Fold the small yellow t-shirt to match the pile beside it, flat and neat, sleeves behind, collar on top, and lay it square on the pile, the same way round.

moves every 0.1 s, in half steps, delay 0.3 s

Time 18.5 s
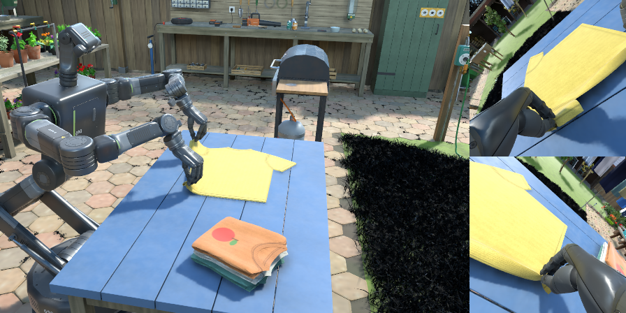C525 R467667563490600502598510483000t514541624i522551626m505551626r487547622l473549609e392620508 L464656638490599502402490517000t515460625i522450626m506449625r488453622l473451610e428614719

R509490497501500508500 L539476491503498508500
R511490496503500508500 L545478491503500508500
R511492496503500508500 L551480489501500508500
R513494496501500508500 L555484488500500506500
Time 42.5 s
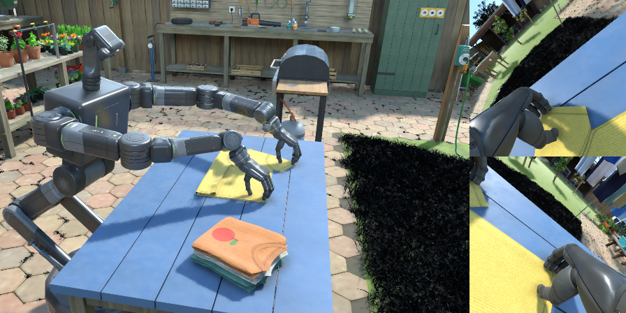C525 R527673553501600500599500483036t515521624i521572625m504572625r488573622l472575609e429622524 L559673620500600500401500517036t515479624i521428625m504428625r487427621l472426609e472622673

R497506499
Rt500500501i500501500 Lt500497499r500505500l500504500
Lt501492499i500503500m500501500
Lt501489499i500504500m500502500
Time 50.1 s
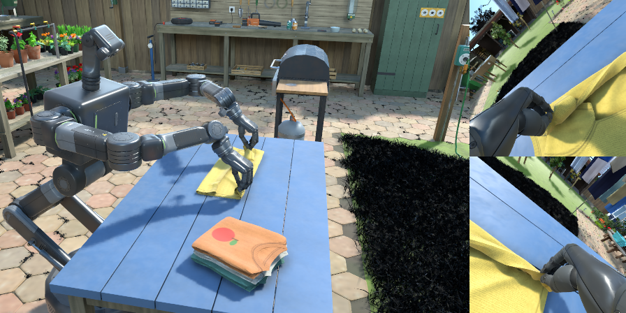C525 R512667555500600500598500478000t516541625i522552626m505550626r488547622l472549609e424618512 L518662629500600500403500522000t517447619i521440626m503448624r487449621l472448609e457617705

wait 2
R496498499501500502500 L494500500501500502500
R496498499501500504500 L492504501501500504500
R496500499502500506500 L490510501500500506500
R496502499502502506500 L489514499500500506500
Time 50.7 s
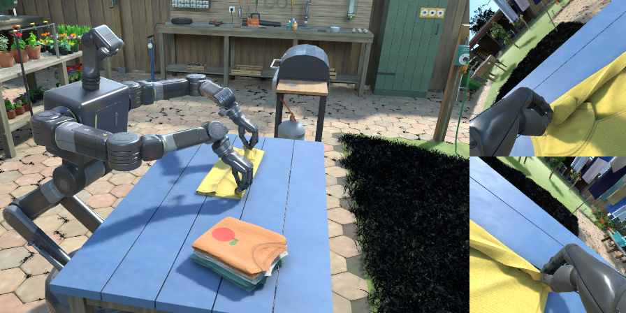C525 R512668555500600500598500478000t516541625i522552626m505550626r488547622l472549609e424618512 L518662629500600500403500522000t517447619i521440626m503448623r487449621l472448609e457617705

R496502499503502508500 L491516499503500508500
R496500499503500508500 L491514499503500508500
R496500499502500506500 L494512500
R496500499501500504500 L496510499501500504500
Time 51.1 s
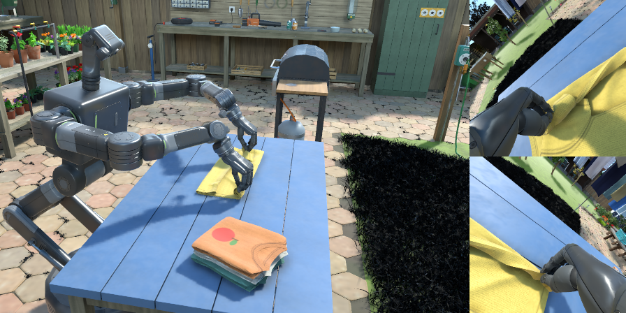C525 R511668556496600501597504478000t516541625i522552626m505550626r488547622l472549609e425618513 L516665629495600501403495522000t517447619i521440626m503448623r487449621l472448609e457617705

R496500499
L497500499
hold
hold
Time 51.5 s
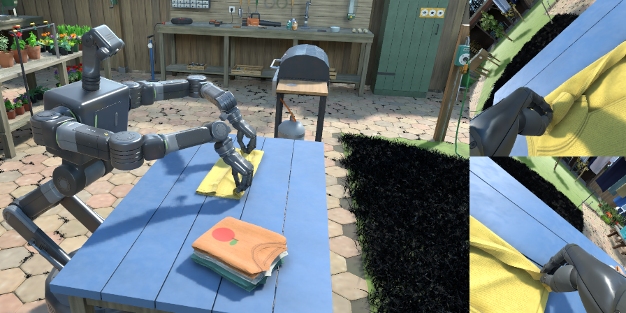C525 R511669556492600502597508478000t516541625i522552626m505550626r488547622l472549609e425618514 L515668629491600502403491522000t517447619i521440626m503448623r487449621l472448609e458618704

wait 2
R496498499501500502500t505538478i496477489m500490494r499502500l499502500 L496496499t502480487i499524490m501506497r500498500l500498500
R492496501501500504500t502517491i498496497m499503498r499511501l498508501 L494496500501500502500t500499498i500510495m501496500r500490501l499492501
R490496501501500504500t500490499i499512500m498513500r499521500l499519501 L492496501501500504500t498522505i501494499m501485502r500483501l498483501
R492496501501500504500t499479500i499519499m498517500r500522500l500520500 L492496501501500504500t498531505i501489499m501485501r500481500l500485500
R492496501501500504500t500476501i499519498m499517500r501514499 L492496501501500504500t497535506i500488500m500481502r500488499l501490500
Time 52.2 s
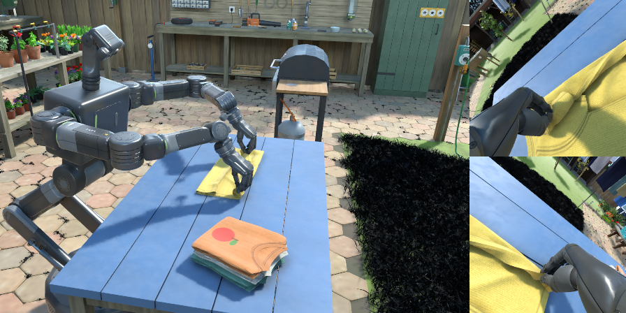C525 R511669556491600502597509478000t516541625i522552626m506550626r488548622l472549609e425618514 L515668629491600502403491522000t517447619i520440626m503448623r487449621l472447609e458618704

R492496501501500504500t499485501i500511499m500511500r501507500l501508499 L492496501501500504500t499518502i500492500m500491501r500494499l501492499
R492496501501500504500t500496500i500503500l501505500 L492496501501500504500t500505500i500498500
R492496501501500504500r500501500l501503500 L492496501501500504500t500498500
R492496501501500504500 L492496501501500504500m500501500
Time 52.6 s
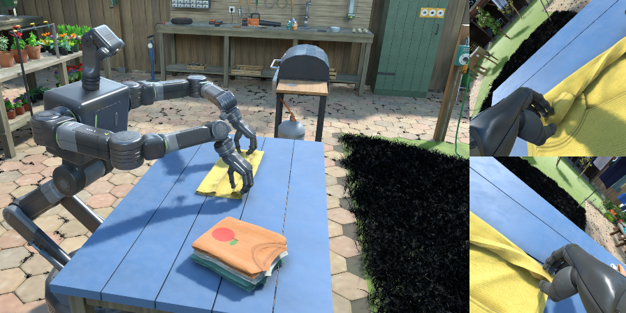C525 R509669556488599503597512478028t515525624i521569625m504567625r487570622l471570610e425618514 L514668630489599503403488522028t515474624i521430625m504432625r487430622l472431610e458618704

R492498501501500504500t500501500 L492496501501500504500
R490498501501500504500 L490496501
R490496501 L490496501501500504500
R485496501501500502500 L485496501
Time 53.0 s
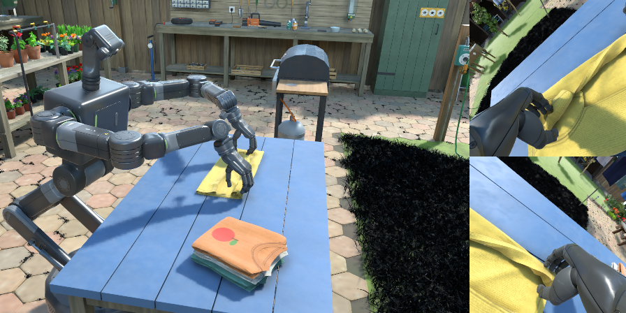C525 R508668556485599504596515478036t515521624i521572625m504572625r488573622l472574609e425617514 L513667630486599503404485522037t515479624i521428625m504427626r487428621l472425609e458618704

R481498500501500502500 L484496501
R478498503501500502500 L478496503501500502500
R476498504499500503500 L475498506
R472498503499500504500 L473498507499500503500
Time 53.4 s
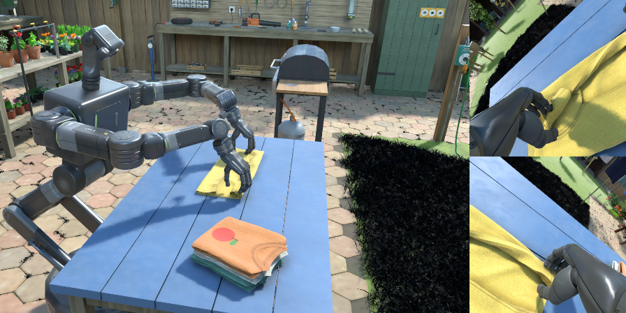C525 R506668557483598504596518478036t515522624i521572625m504572625r488573622l472574609e425617514 L511667630483598504404483522036t515479625i521428625m504428626r487428621l472425609e458617704

R470498504 L470498506499500503500
R470498506 L468496505501500502500
R468494505501500497500 L466494505
R468486505500500494500 L464488506499500496500
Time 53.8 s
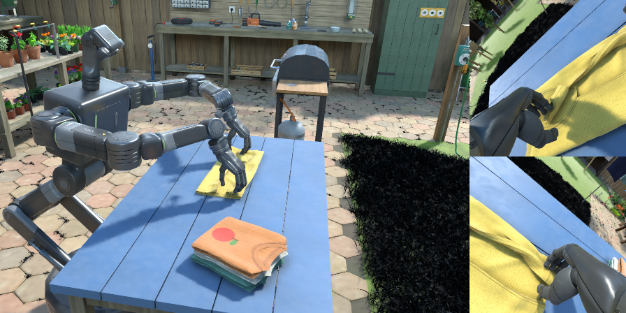C525 R500669558481598504595520478036t515522624i521572625m504572625r488573622l472574609e423617510 L505667632482598504404481522036t515479625i521428625m504428626r487428621l472425609e455618707

R468476506499500490500 L465482508499500490500
R475472506496500489500 L470476506498500488500
R482472504496500489500 L478474503498500488500
R488472502498498488500 L485472501496500489500
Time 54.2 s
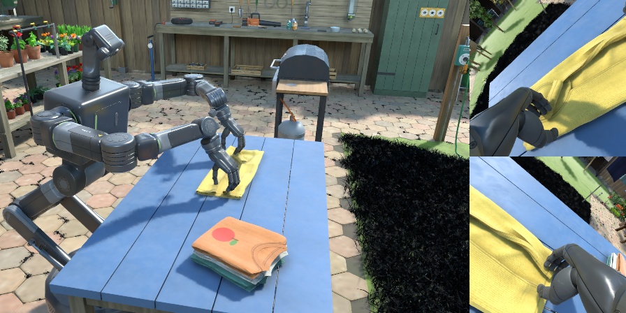C525 R495668559483598504596518478036t515522624i521572625m504572625r488573622l472574609e421616507 L499666633482598504404482522036t515479625i521428625m504428626r487428621l472425609e453617710

R489470499498500488500 L490472501496500489500
R491470499499500490500 L492472501498500488500
R492472501497500492500 L492474501499500490500
R494476500497500492500 L494478500497500492500
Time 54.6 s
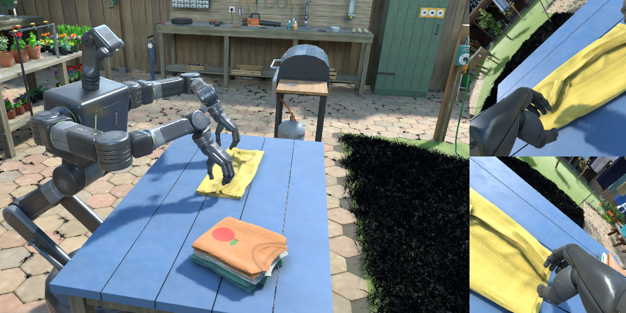C525 R492662560491600502597509478036t515522624i521572625m504572625r488573622l472574609e419614504 L495662634491600502403491522036t515479625i521428625m504428626r487428621l472425609e449617713

R496478499497500492500 L496480499498500494500
R497486499 L497486499
hold
hold
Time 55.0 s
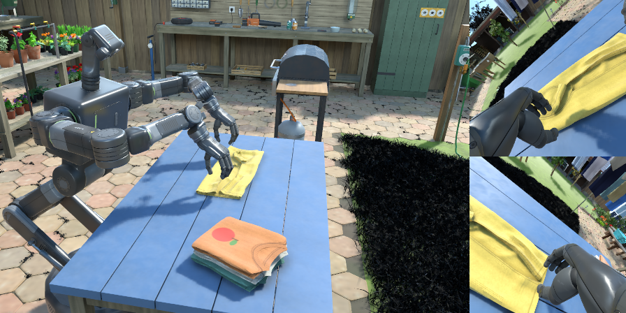C525 R491657560498600501597502478036t515522624i521572625m504572625r488573622l472574609e418611502 L494657634498600500402498522036t515479625i521428625m504428626r487428621l472425609e447616715

hold
hold
L505498496500496500500e506492494
L514498491501490502500
L521496487502484506500
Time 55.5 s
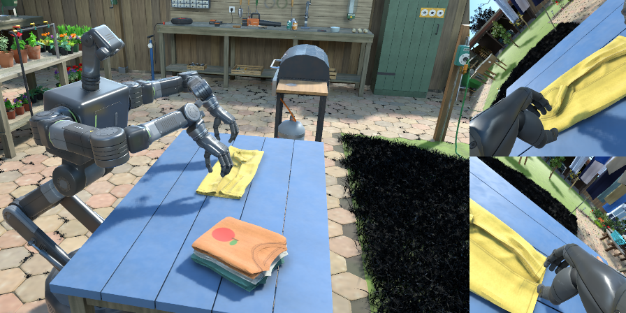C525 R491655560500600500597500478036t515522624i521572625m504572625r488573622l472574609e417610502 L494655634499600500402500522036t515479625i521428625m504428626r487428621l472425609e447616715

L522498484501480508500
L524498483501478508500
L526498483501476508500
L527496480501474508500
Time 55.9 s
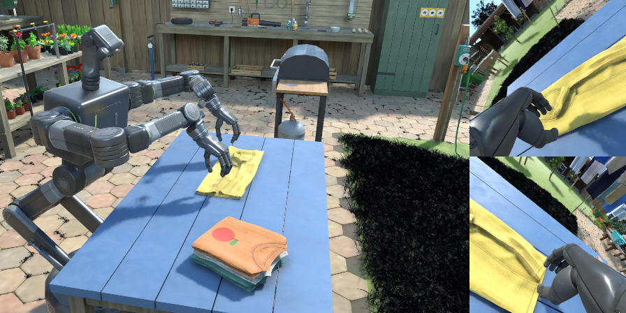C525 R491655560500600500597500478036t515522624i521572625m504572625r488573622l472574609e417610502 L497655633497600500401497516036t515479625i521428625m504428626r487428621l472425609e451614712

L529496480501472510500
L529498480499472511500
L529500480499472511500
L530504481499472509500
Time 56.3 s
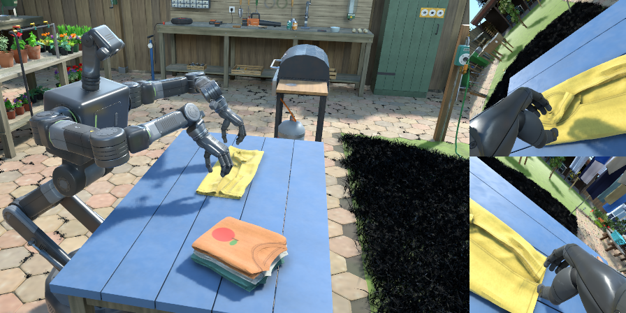C525 R491655560500600500597500478036t515522624i521572625m504572625r488573622l472574609e417610502 L503655629491600499400491498036t515479625i521428625m504428626r487428621l472425609e457614704

L528508482497472510500
L524514483497472510500
L520520485497476510500
L513524489498480507500
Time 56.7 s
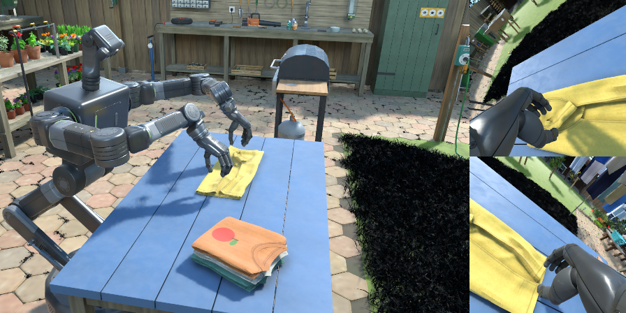C525 R491655560500600500597500478036t515522624i521572625m504572625r488573622l472574609e418610502 L509656625483599496404483478036t515479625i521428625m504428626r487428621l472425609e464613695

L504526492499486504500e508504485
L496530495501492502500
L490530497
L485522494
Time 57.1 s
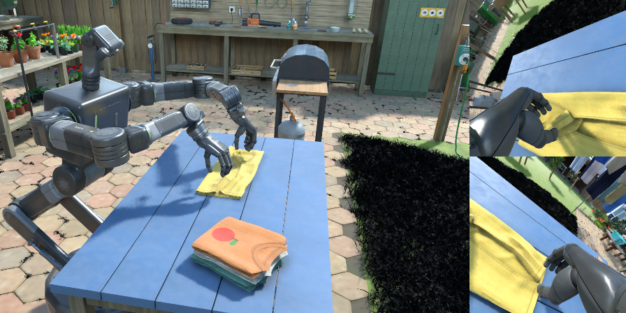C525 R491655560500600500597500478036t515522624i521572625m504572625r488573622l472574609e418610502 L514660622478597490411475462036t515479625i521428625m504428626r487428621l472425609e467615688

L483508493
L480498492
L480498490
L480498490
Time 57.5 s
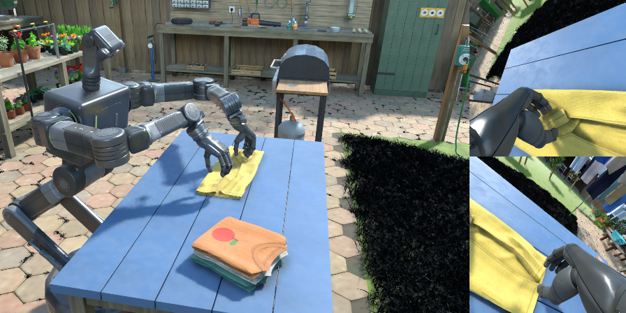C525 R491655560500600500598500478036t515522624i521572625m504572625r488573622l472574609e418610502 L512667621477597489412475459036t515479625i521428625m504428626r487428621l472425609e467617688

L480498490
L480498492
L480500492
L478500493
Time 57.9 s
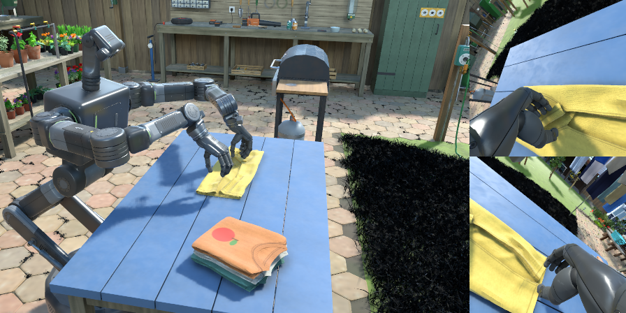C525 R491655560500600500597500478036t515522624i521572625m504572625r488573622l472574609e418610502 L508667619477597489412475459036t515479625i521428625m504428626r487428621l472425609e467617688

L478498491
L478498491
L477500489
L478500491
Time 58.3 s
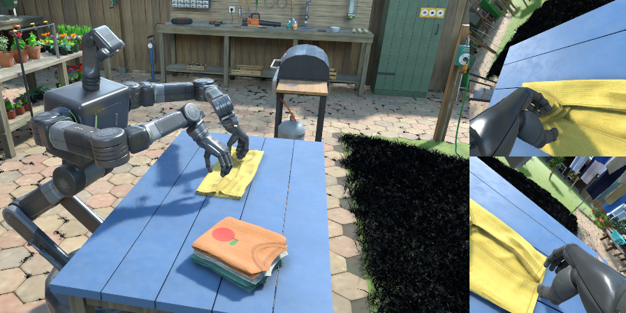C525 R491655560500600500597500478036t515522624i521572625m504572625r488573622l472574609e418610502 L505667618477597490412475459036t515479625i521428625m504428626r487428621l472425609e467618687

L478500491
L478498491
L478498491
L478498491
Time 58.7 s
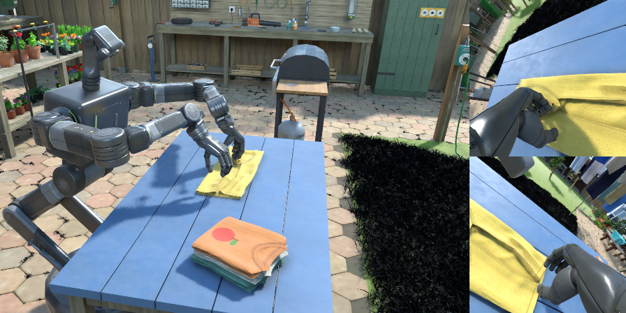C525 R491655560500600500597500478036t515522624i521572625m504572625r488573622l472574609e418610502 L501668616477597490412475459036t515479625i521428625m504428626r487428621l472425609e468618687

L478498491
L478490491501504497500
L480482492503510495500
L485474492501516491500
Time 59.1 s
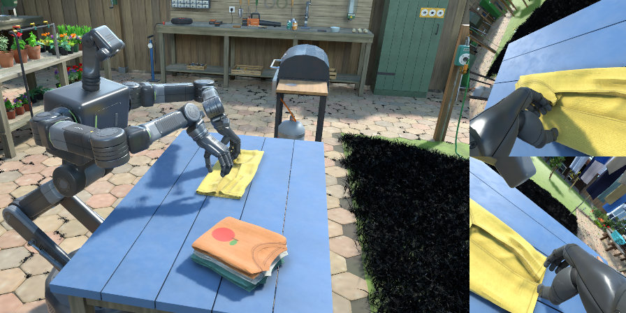C525 R491655560500600500597500478036t515522624i521572625m504572625r488573622l472574609e418610502 L497668614477597489412475459036t515479625i521428625m504428626r487428621l472425609e468618686

L488472496501518491500e497482503
L492470496503522490500
L495470497503524490500
L497472499501526491500
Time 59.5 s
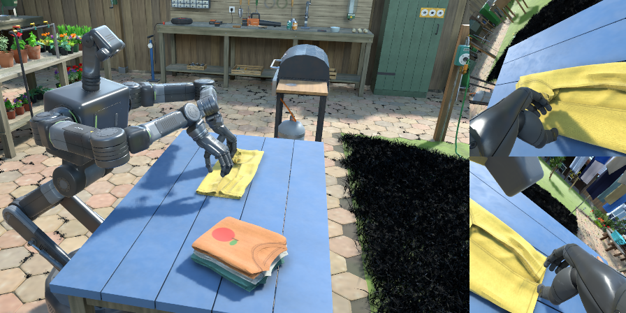C525 R491655560500600500598500478036t515522624i521572625m504572625r488573622l472574609e418610502 L493665613480598492409478464036t515479625i521428625m504428626r487428621l472425609e468617686

L500470500501526491500
L502470499501526491500
L504474501501526491500
L506480500501524491500
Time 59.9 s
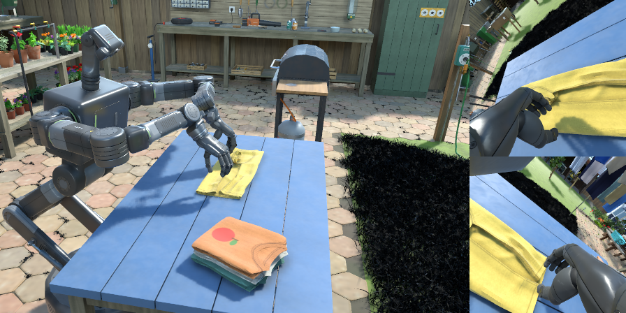C525 R491655560500600500597500478036t515522624i521572625m504572625r488573622l472574609e417610502 L493660612486599496403485480036t515479625i521428625m504428626r487428621l472425609e467614688

L507484502501520491500
L508486499500516494500
L506488500501514496500
L504492499
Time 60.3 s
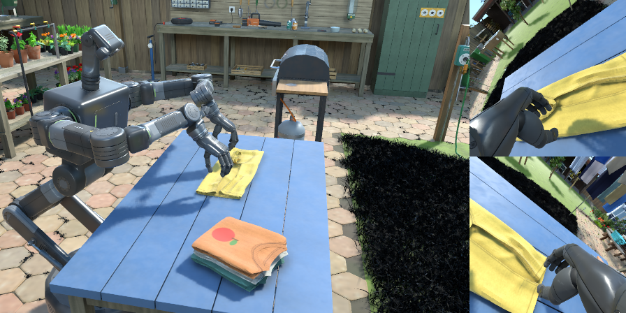C525 R491655560500600500598500478036t515522624i521572625m504572625r488573622l472574609e417610502 L494654613492600500400492500036t515479625i521428625m504428626r487428621l472425609e465612692

L500496500499502498500
hold
hold
L503498503499500503500
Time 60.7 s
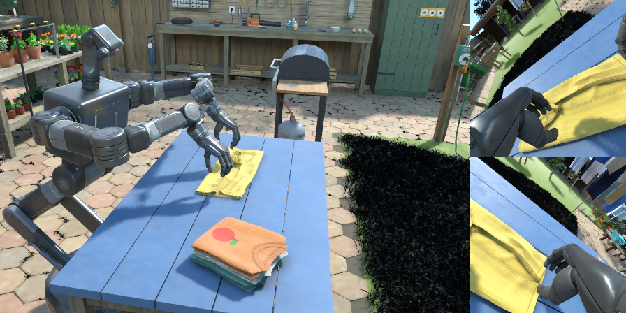C525 R491655560500600500598500478036t515522624i521572625m504572625r488573622l472574609e417610502 L496653613495600501400495508036t515479625i521428625m504428626r487428621l472425609e464612693

L511498509
L517498513497498505500
L518500515496498508500
L520502514497498510500
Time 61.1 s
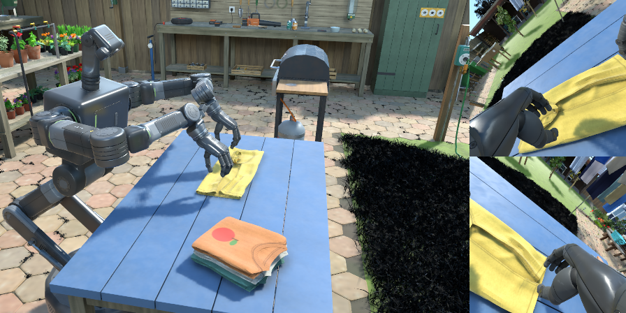C525 R491655560500600500597500478036t515522624i521572625m504572625r488573622l472574609e417610502 L497653613494600500401494508036t515479625i521428625m504428626r487428621l472425609e464613694

L522504516497498510500
L525506517497496510500
L527506516497496510500e496500508
L527510516495496510500e496500508
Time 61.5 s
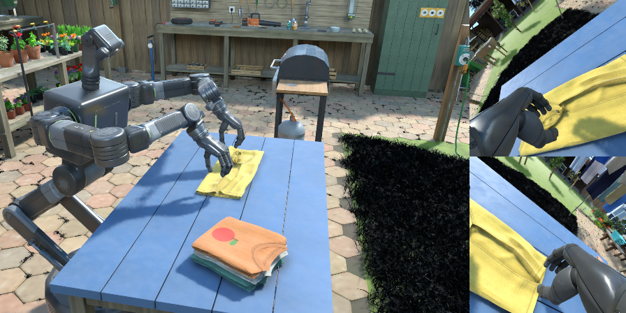C525 R491655560500600500597500478036t515522624i521572625m504572625r488573622l472574609e417610502 L501653616490599498401490507036t515479625i521428625m504428626r487428621l472425609e463613696

L527516518495498510500
L525522517495498510500
L521524512495498510500
L511524507496498508500
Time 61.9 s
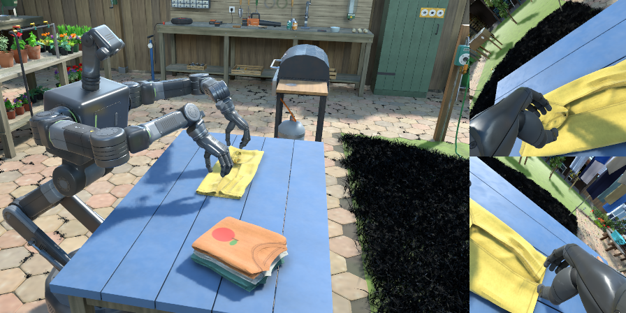C525 R491655560500600500598500478036t515522624i521572625m504572625r488573622l472574609e418610502 L506655620482598495402482505036t515479625i521428625m504428626r487428621l472425609e462614698

L503524503497498505500
L498522501
L496522499
L494520500
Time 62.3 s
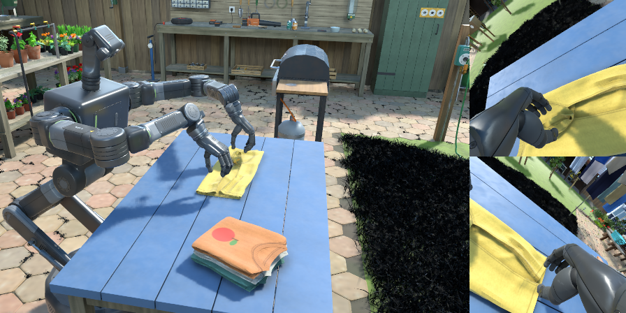C525 R491655560500600500598500478036t515522624i521572625m504572625r488573622l472574609e418610502 L511661623475596491403475505036t515479625i521428625m504428626r487428621l472425609e462616698

L494516500
L489508499
L485502499
L483498499
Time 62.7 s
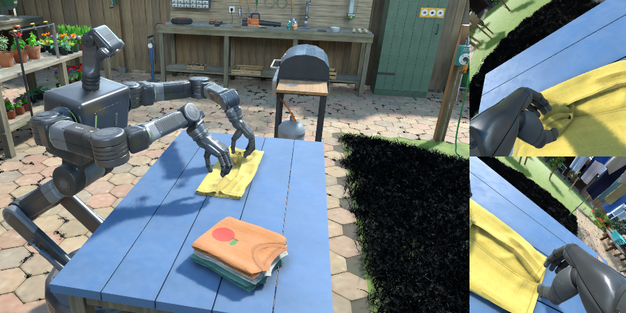C525 R491655560500600500598500478036t515522624i521572625m504572625r488573622l472574609e417610502 L510666623474596490403474504036t515479625i521428625m504428626r487428621l472425609e461618699

L481498500
L481498500
L483498499
L483498499
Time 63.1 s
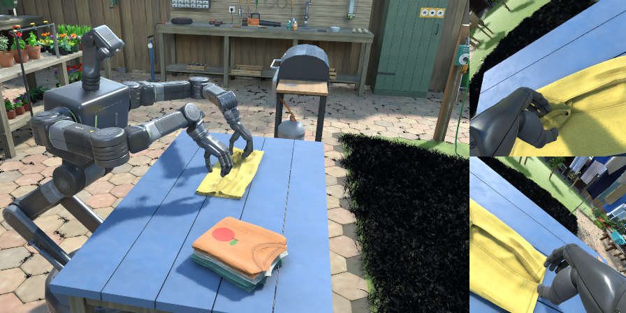C525 R491655560500600500597500478036t515522624i521572625m504572625r488573622l472574609e417610502 L508668623474596490403474504036t515479625i521428625m504428626r487428621l472425609e461619700

L483498499
L481498500
L481498500
L480500498
